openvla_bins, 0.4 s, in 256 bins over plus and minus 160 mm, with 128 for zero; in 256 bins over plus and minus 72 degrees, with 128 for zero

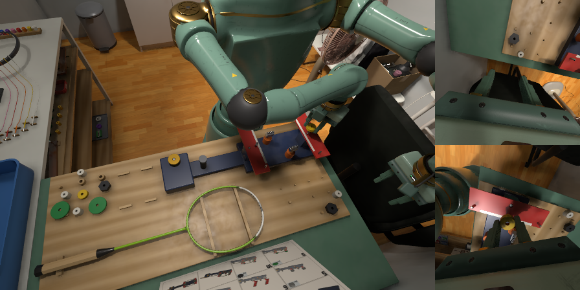R 326 -65 724, -3 49 87, 72 61 -32, 30. L 460 122 569, -3 49 87, -27 -84 47, 53. Base. Camera 733, 3 -49 -87

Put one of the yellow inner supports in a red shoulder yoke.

129 131 132 131 129 127 0 128 128 128 128 128 128 123 128 128 128
